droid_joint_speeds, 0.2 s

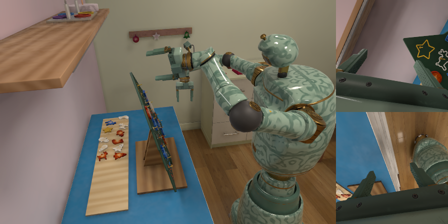R joints 109 71 -107 83 -97 94 -121, 495 -444 151, 0 29 -96, -98 -17 -6, 81. L joints 124 30 -80 101 66 -85 -158, 629 77 562, 97 -17 -16, -20 -29 -94, 110. Torso joints 280. Base. Camera 533 975 862, 5 -87 -49, -100 -3 -4

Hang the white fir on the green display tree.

[0.00, -0.01, 0.00, 0.00, 0.00, 0.00, 0.01, 0.26, -0.01, 0.02, 0.00, 0.00, -0.01, 0.02, -0.01, 0.00, 0.000, 0.046, -0.227, 0.65]
